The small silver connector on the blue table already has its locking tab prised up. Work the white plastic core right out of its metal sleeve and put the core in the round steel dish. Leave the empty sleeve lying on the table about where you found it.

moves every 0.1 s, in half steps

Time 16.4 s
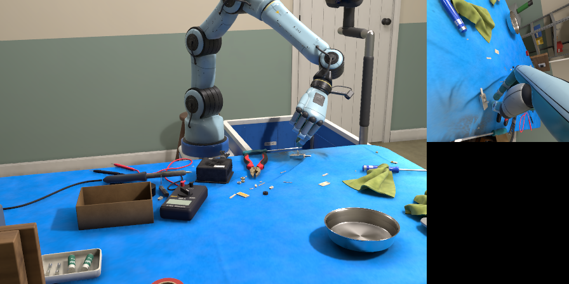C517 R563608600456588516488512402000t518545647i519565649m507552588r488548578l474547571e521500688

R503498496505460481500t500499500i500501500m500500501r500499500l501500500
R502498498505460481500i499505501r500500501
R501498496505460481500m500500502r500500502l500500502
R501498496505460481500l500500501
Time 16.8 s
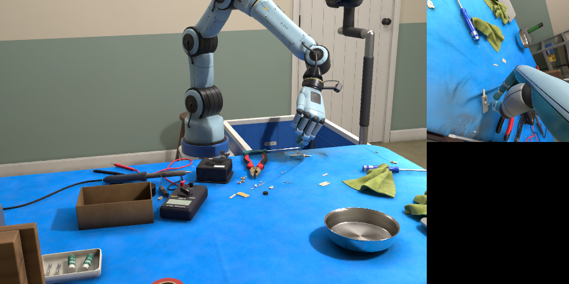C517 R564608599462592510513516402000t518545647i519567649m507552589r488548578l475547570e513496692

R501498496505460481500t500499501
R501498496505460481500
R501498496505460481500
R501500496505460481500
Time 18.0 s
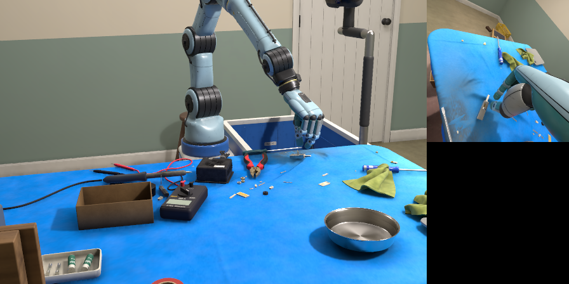C517 R566608596489599502578510438000t518544648i519567649m507552589r488548579l475547571e502492692

R503500494504474487500
hold
hold
R500500500500498498500
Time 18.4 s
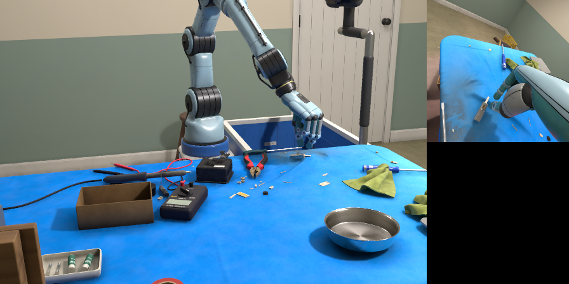C517 R566608595494600503585507447000t518544648i519567649m507552589r488548579l475547571e501494690

hold
hold
hold
R504508511
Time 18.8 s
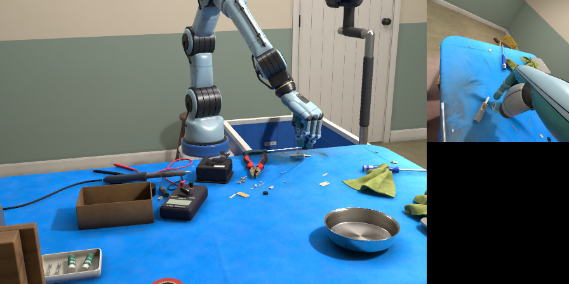C517 R566608595495600503585506448000t518544648i519567649m507552589r488548579l475547571e501494690

R505516519500502500500
R506526521
R503530515
R501530506
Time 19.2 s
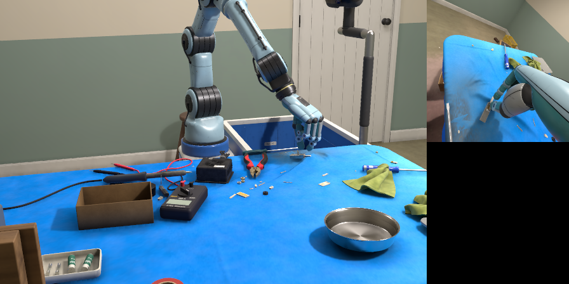C517 R567612598495600503585506447000t518544648i519567649m507552589r488548579l475547571e501494691

R500526502
R500522502
R500518502
R500522502
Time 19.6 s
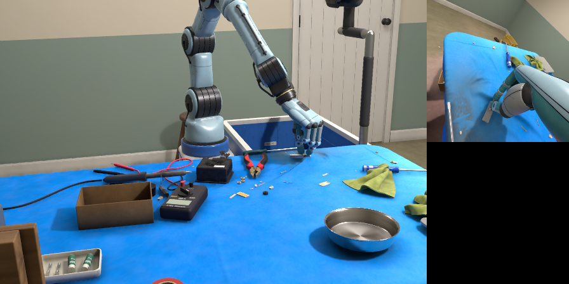C517 R567615598495600502585506447000t518544648i520565648m507552589r488548579l475547571e502495690

R498526502502500500500i499503502
R497530504i499505502
R495536503i499507503
R495544505i498509503
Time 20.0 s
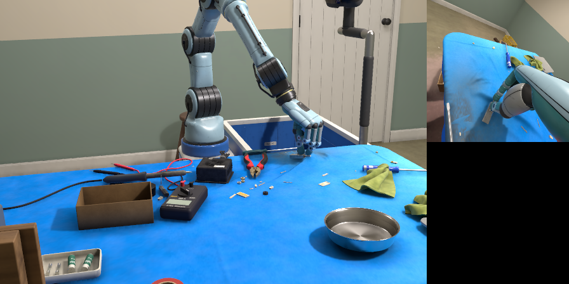C517 R568615598496600502585505447000t518543648i520562648m507552588r488548579l475547571e502496690

R495548505i498510503
Rt500502499i498512503
R493550505t500503499i498513503
Ri497515504
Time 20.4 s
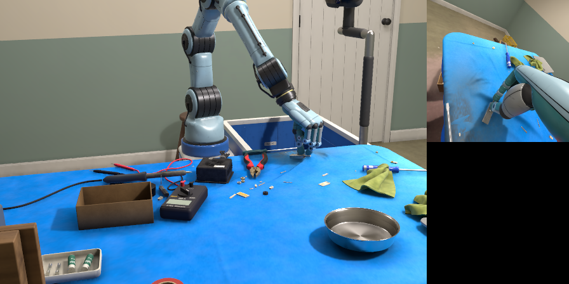C517 R568615598496600502585505447000t518542648i520562647m507552588r488548579l475547571e502496689

Rt500504499i497516504
Ri497517504
Rt500504499i497518505
R493548507t500500499i496523505
R488548508i496525505
R484548509t500498500i495528505
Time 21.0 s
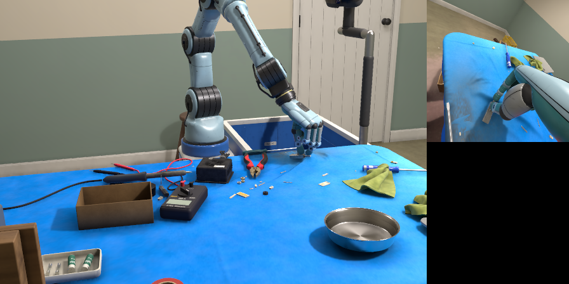C517 R568615598496600502585504447000t518542647i520563647m507552588r488548579l475547571e502496690

R482548509t500494500i495533504
R482548509i495534504
Rt500493501i494534503
Rt500490502i494534504
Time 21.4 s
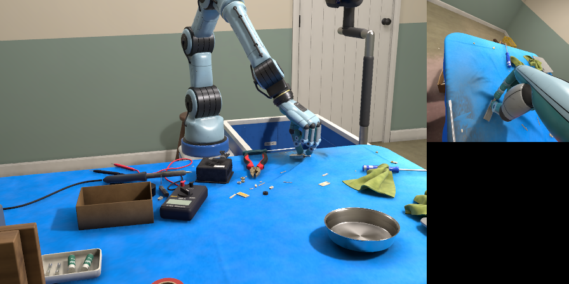C517 R566615599497600502585503447000t518544645i520569646m507552589r488548579l475547571e501496691

Rt500488503i494535504
R491546505t499486503i493536504
Rt499484504i493537504
Rt499482504i493538504
Rt499480504
Rt499476504i493540503
R489546504t499474504i492541503
R487546504t499471504i492542503
Rt499469504i492543502
Rt499468504
Rt499467504
Rt499465504
Rt499464504
Rt499463504
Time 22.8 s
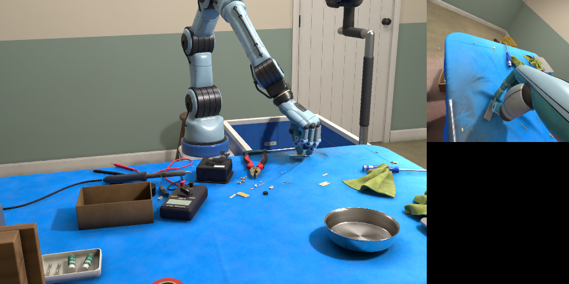C517 R566615599497600502585504447000t519544645i519570646m507552589r488548579l475547571e501496691

Rt500462504
Rt499461503
Rt499461503
Rt498460503
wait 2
R486548508t497459503i493543502
R484548509t496459502
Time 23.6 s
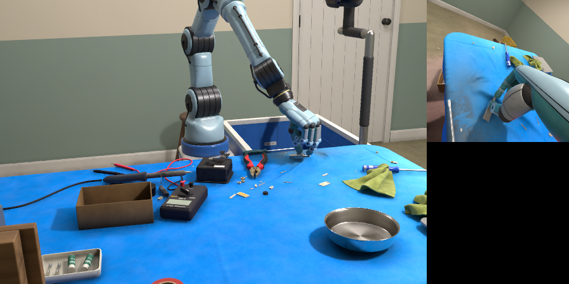C517 R566615598497600502585504447002t521542645i519572647m507552589r488548579l475547571e501496691

hold
R486548510t495459503
Rt496459504
Rt495458504
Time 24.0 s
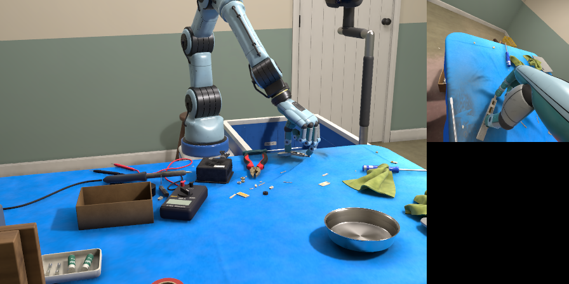C517 R565616599497600502585504447048t517506649i516593650m507552589r488548579l475547571e500496691

Rt498491499
R497528504t500517501i502486500
Rt499524501i504470501
Rt500530501i504472500
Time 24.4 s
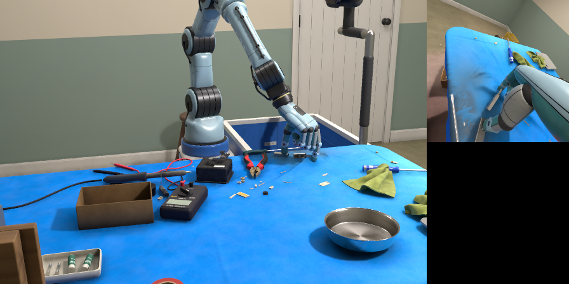C517 R564618599493600504584509447052t518503648i516595650m507552588r488548579l475547571e501496689

Rt499535499i503478498
Rt500539497i503479497
Rt500543496i503476497
Rt501546493i503474496
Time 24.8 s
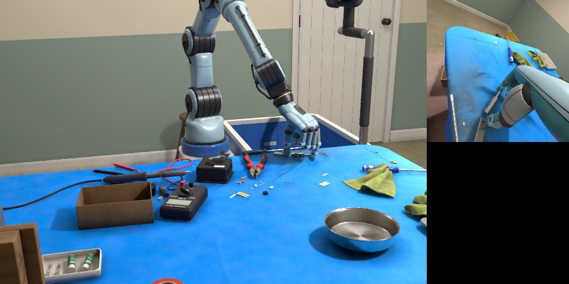C517 R564617599492600505584510447038t516515650i517591650m507551588r488548579l475547571e502495689

Rt503545492i503473496
R499532508t503540490i503474495
Rt501497500i503484497m500500499r500500499l500500499
Rt500487503i503487497
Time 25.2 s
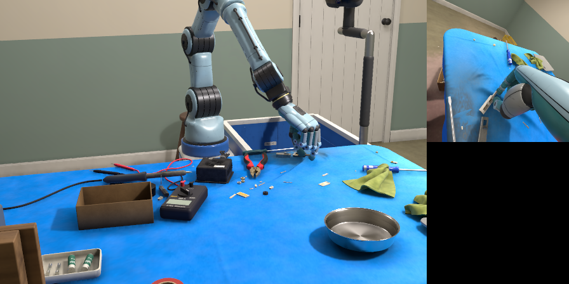C517 R565618598496600502584504447000t519550643i517585650m507551588r488548578l475547570e501497690

Rt499472507i501501500
R494524511t499463505i501517501m500500501r500500501l500500501
Rt500463502i501523500
Rt500475500i501523499
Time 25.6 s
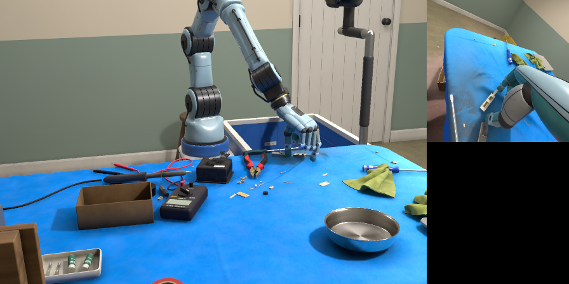C517 R564619599497600502584504447046t518509649i517595650m507551588r488548579l474547571e500497690

R499520506i501523498
R499520504i501522498
Ri501520498
Ri501515498
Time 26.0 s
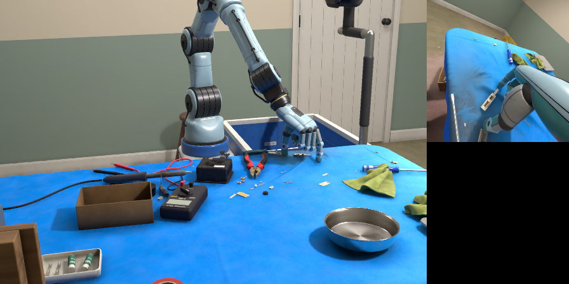C517 R564619599497600502585503447063t518502648i518615648m507551588r488548579l474547571e500497691

hold
R500514502i501504500
R500510502i501501500
R500506502i501500501
R502502502i501498501
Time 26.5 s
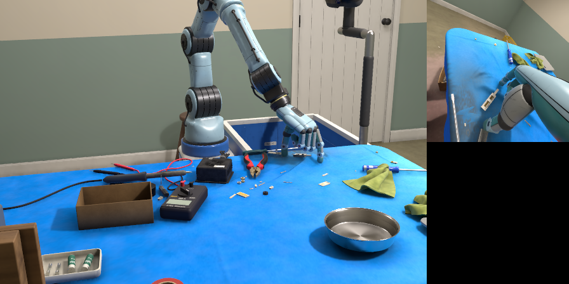C517 R564619599497600502585504447064t518502648i518617648m507551588r488548579l474547571e500497690

R502498502i501496501
R502496502i501495501
R500486502i501494501
R500470500i500494500
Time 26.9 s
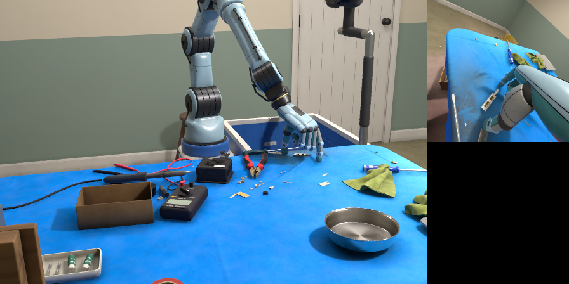C517 R564618600495600503585506447061t518502648i519612649m507551588r488548579l474547571e501497690

R500452500500502500500t500502500
R500440502500510500500t500505500i499496500
R498442502500520500500t500509500i499493500
R497462504500530498500t500510500i499491500
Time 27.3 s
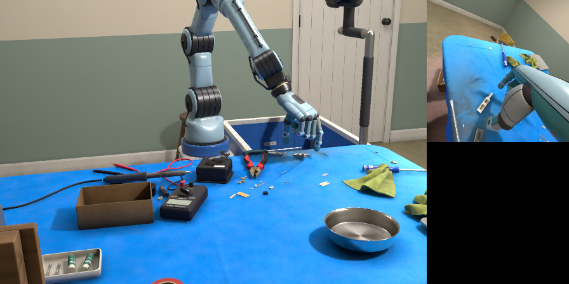C517 R564609600496600503581506441051t518509648i518605649m507551588r488548579l474547571e499493694

R495482505498538498500t500510500i500490500
R495494505498542498500t500510500i500490500
R493498505498544498500t500509500i500489500
R495500505498544498500t500509500i500489500
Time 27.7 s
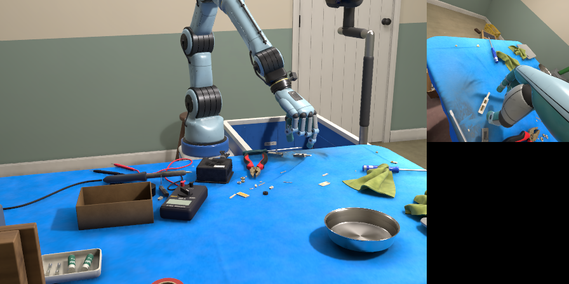C517 R563607601498600504564504423033t518521648i518591649m507551588r488548579l474547571e498490699

R495500507498542498500t500509500i500489500
R497500508498542498500t500510500i500489500
R497500508498540498500t500510500i500489500e498502520
R495502505498542498500t501505499i501494499r500500499l501500499
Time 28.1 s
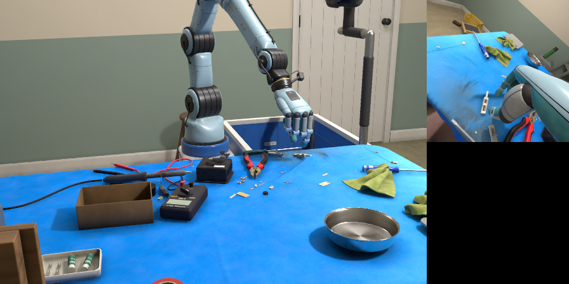C517 R562608602501600503543503410014t518532648i518578649m508551588r488548579l474547571e498487701

R495500505498542498500t500500499i500499500r500500499l501500500
R495500505498544498500t500501500i500498500r500501500
R495500505496544497500t500505499i500496499r500501500
R493500505496546497500t502520495i503482494m500500497r500500497l500500498
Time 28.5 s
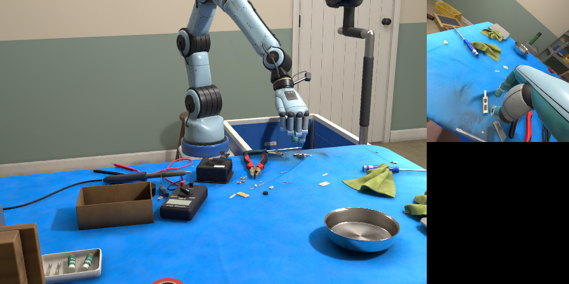C517 R562608603503600502519501402009t518536647i519574648m508551588r488548578l475547571e497491705

R493500505496546497500t500500501i500500501m500501500r500499500l500499500
R495498503498546498500t500500501i500501501l500499500
R495500505498544498500t499491503i498509503m500500502r500500502l500500501
R495500505498544498500
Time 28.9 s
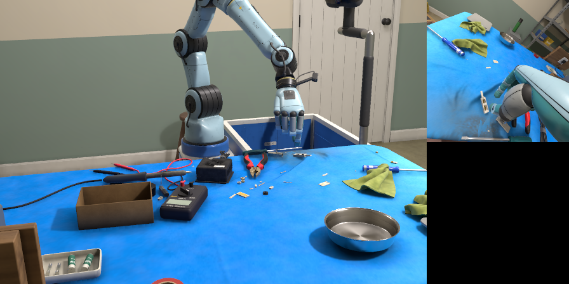C517 R561608603505600500493500400007t518537648i519574649m508552588r488548579l475546571e497494707

R495500507498544498500
R495500507498544498500t500499500
R497502506498544498500
R497502506498544498500
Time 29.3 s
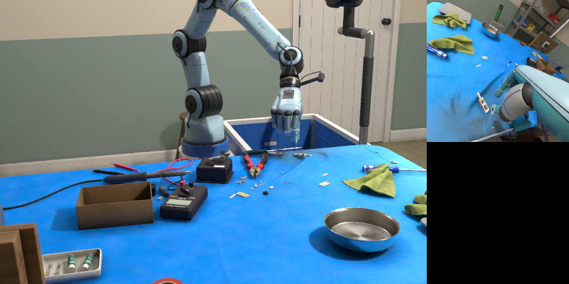C517 R560608604507600497467499406010t518536648i518575649m508552589r488548579l475546571e499496707

R495502505498544498500
R495500507498544498500
R495502507500544498500
R497502508500542498500
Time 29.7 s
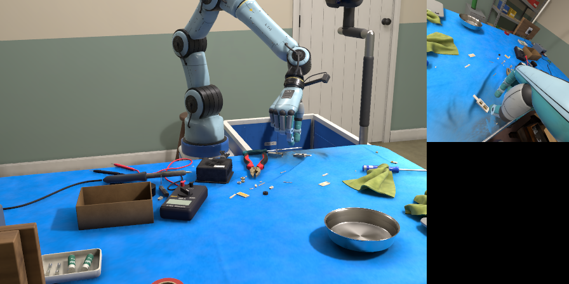C517 R559608605508600494444500417010t518536648i518575649m508552589r488548579l475546571e502498705

R497502506500538498500
R497500504500526500500
hold
hold
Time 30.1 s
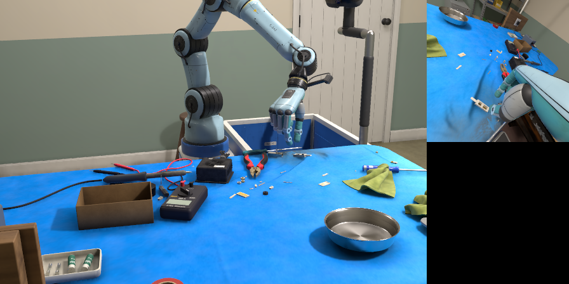C517 R559608606507600493432500426010t518536648i518575649m508552589r488548579l475546571e505498703

hold
R513508494498504498500
R524516488497510495500t500498500i500503500
R533526484495514495500
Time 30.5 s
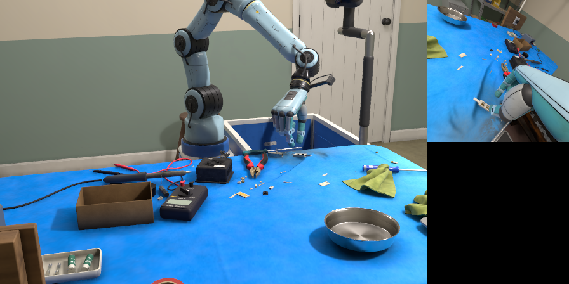C517 R561610604508599492430500429011t518535648i518576649m508552589r488548579l475546571e507499701

R533534484495514495500t500498500
R526540488495510495500
R513542494
R505536497
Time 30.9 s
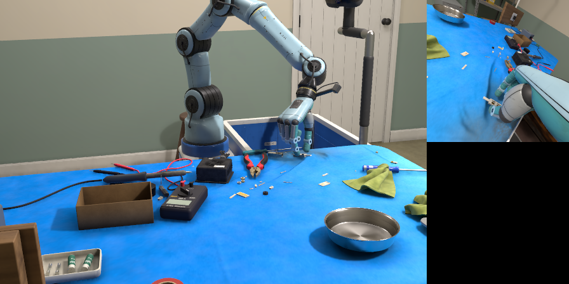C517 R565616602510599489426500433013t518533648i518578649m508552589r488548579l475546571e512503697

R500528500
R500518500500500500500
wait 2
Rt500503500i499499500
Rt500506500i500496500
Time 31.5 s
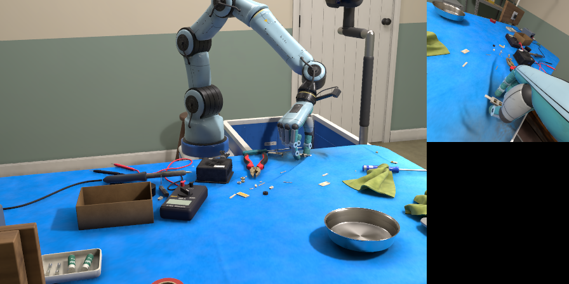C517 R565619602510599489426500433013t517534648i518578649m508552589r488548579l475546571e513504696

hold
Rt500506500i500495500
Rt500506500i500495500
Rt500506499i500495500
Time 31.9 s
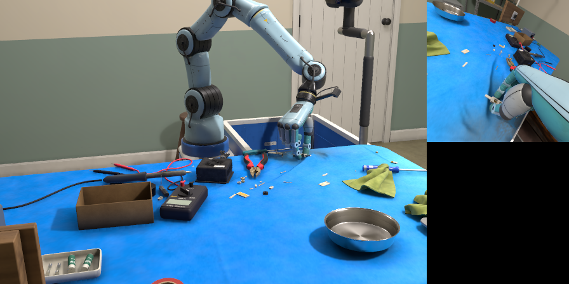C517 R565619602510599489426500433005t518539649i518572649m508552589r488548579l475546571e513504696

Rt500507499i500495500
Rt500502499
Rt501505499i501496499m500500499r500500499
Rt501509497i501492497m500500496r500500496l501500497
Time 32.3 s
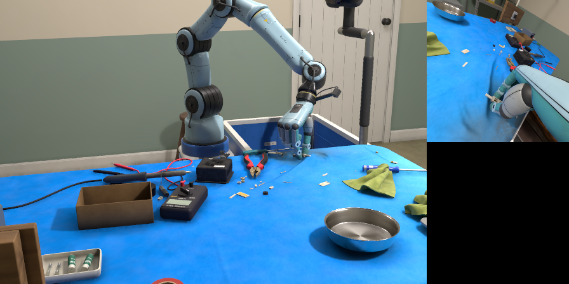C517 R565619602510599489426500433001t518541648i519569650m508552588r488548579l475546571e513504696

hold
Rt501510497i502492497m500500496r500500496l501501497
Rm500500496r500500497l501501497
Ri501492498m500500496r500500497l501501497
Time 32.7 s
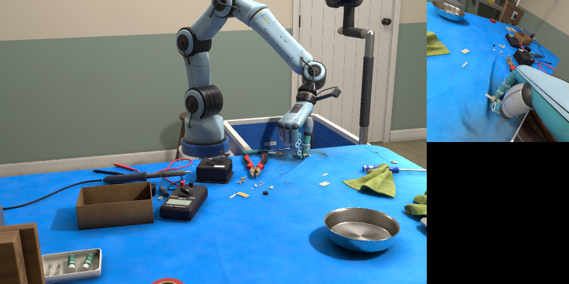C517 R565619602510599489426500433000t518542648i520569649m508552583r488548574l475547567e513504696

Rm500500496r500500497l500500497
Rm500500496r500501497l500500497
Rm500500496r500501497
R500494500m500500497r500501497l500501498
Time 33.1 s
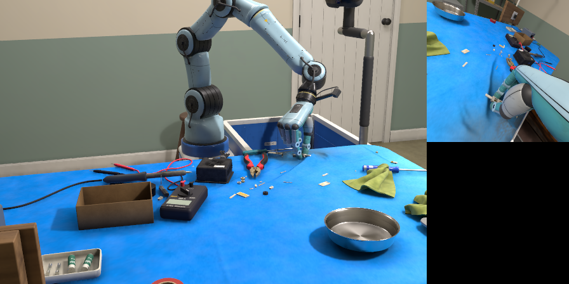C517 R565619602510599489426500433000t518542648i519569650m508552578r489548570l475547563e513504696

R500480498m500501497l500501498
R501456492r499501498
R502430488
R503418470498496500500r499502499l500501499
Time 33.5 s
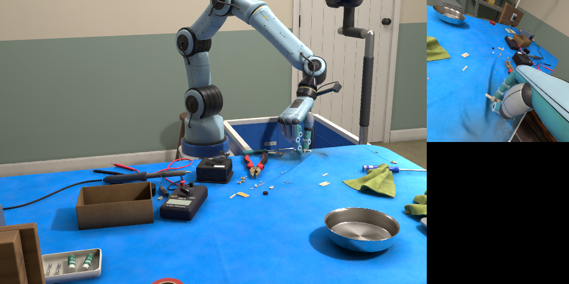C517 R565613601510599489426500433001t518542648i519569650m508553575r488549568l474548561e512502697

R504418442496488499500
R504436411492478501500
R504456387488470500500
R502478374486466500500
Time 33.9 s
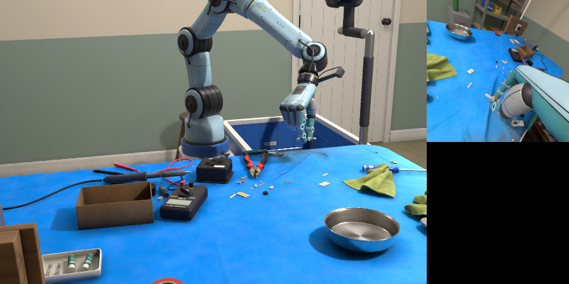C517 R566601589511598487433498425001t518542648i519569650m508553575r488550567l474549561e510500695

R503486369484466497500
R503490367484464497500
R503490367484464497500
R503492367484464497500
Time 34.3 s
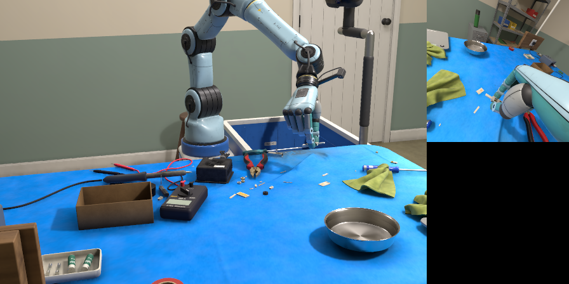C517 R567599566516597482450492414001t518542648i519569650m508553575r488550567l474549561e512503686

R502490366482464497500
R502490366482464497500
R502490366482464497500
R503492367485466495500
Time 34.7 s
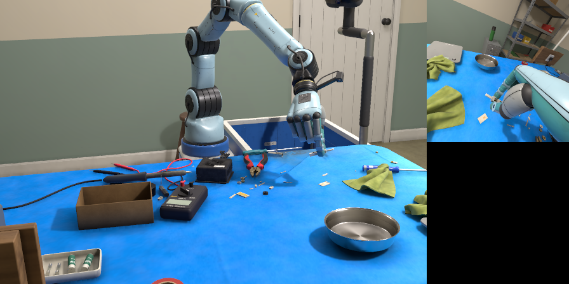C517 R567597543521595478469485406001t518542648i519569650m508553575r488550567l474549561e512507673

R503490367485466495500
R503490370485466495500
R501492382484468497500
R501492392486472498500
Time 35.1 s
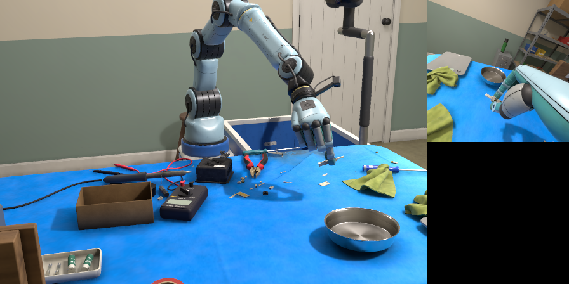C517 R568596521527593476488479403001t518542648i519569650m508553575r488550567l474549561e513510658

R500494409488476498500
R499494425491482496500
R499496439491484496500
R500496445492486497500
